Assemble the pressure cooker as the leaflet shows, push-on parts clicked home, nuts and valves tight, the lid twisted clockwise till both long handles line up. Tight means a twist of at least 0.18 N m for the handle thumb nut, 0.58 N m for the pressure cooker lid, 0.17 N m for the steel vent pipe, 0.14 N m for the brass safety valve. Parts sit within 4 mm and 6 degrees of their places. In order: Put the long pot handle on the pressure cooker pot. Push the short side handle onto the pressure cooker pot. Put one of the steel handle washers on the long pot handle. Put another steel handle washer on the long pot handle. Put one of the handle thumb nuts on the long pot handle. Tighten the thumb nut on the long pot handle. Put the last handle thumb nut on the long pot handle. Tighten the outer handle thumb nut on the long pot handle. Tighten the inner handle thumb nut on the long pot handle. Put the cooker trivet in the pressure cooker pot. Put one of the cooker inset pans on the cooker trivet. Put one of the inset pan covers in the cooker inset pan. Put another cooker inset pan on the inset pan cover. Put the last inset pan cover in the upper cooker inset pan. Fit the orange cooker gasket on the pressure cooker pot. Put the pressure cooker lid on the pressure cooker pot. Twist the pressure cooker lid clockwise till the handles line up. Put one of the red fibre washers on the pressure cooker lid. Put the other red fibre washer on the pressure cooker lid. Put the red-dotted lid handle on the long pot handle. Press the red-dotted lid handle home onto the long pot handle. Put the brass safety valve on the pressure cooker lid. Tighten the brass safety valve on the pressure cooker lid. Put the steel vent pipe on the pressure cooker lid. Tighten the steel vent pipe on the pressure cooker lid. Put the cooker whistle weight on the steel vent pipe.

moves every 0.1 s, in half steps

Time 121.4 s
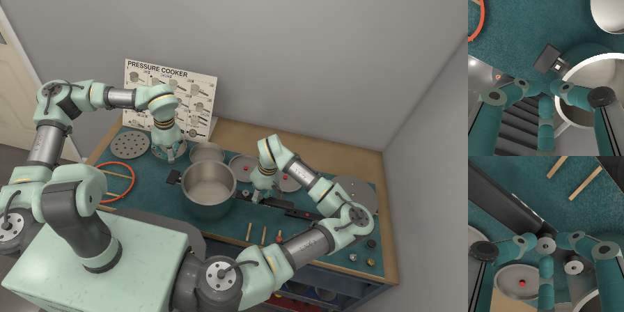C550 R541711383500600500400500494026t500480647i518510647m482511647e586661329 L462688404500600500567501574013t500515647i512493646m488493646e392635406

R498496499501360498500
R497496498500360500500
R497496498500358500500
R497496498500360500500
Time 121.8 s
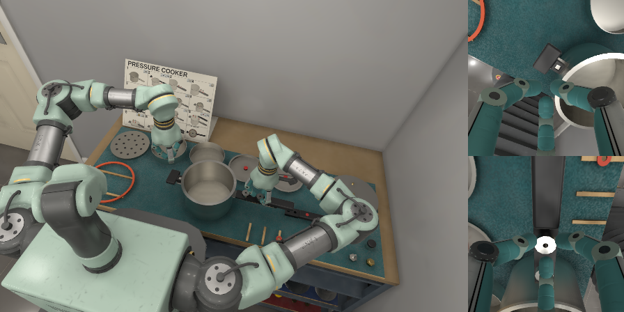C550 R541711383500600500440500420026t500480647i518510647m482511647e586655329 L462688404500600500567501574013t500515647i512493646m488493646e392635406

R498496499501360498500
R498498499501360498500
R498498499500358500500
R497498498498358499500
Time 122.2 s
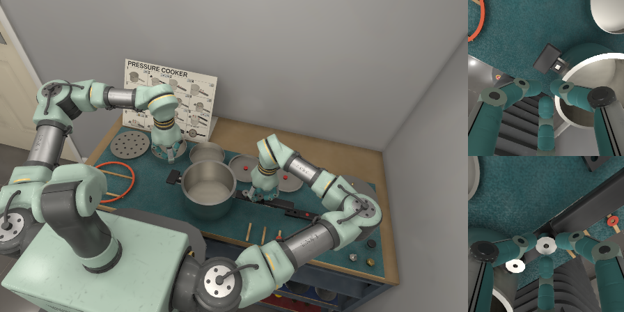C550 R541711383500600500522500403026t500480647i518510647m482511647e586651329 L462688404500600500567501574013t500515647i512493646m488493646e392635406

R497496498500360500500
R498496499501360498500
R498496499500360500500
R498496499500358500500
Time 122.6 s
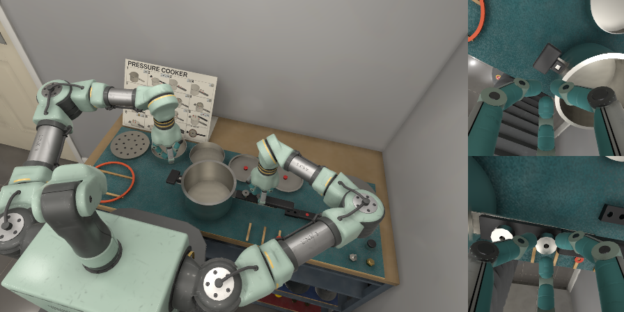C550 R541711383500600500589500454026t500480647i518510647m482511647e586646329 L462688404500600500567501574013t500515647i512493646m488493646e392635406

R498498499500372500500
R498500499500396500500
R497500498500432500500
R497498498500464500500
